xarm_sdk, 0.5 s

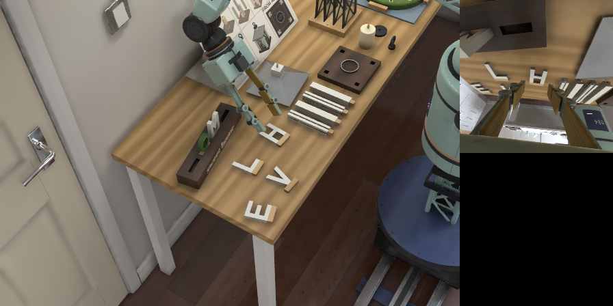R 516 390 855, -64 5 -77, -8 -100 0, 66. Base. Camera -194 1442 2334, 39 -47 -79, -83 -56 -7
arm.set_servo_cartesian([515.5, 389.7, 855.2, 179.9, 39.6, -4.7])
arm.set_gripper_position(319)
base.move(0.0, 0.0, 0.0)

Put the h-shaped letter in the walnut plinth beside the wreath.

arm.set_servo_cartesian([515.9, 388.8, 836.2, 180.0, 40.1, -4.6])
base.move(0.0, 0.2, 0.0)
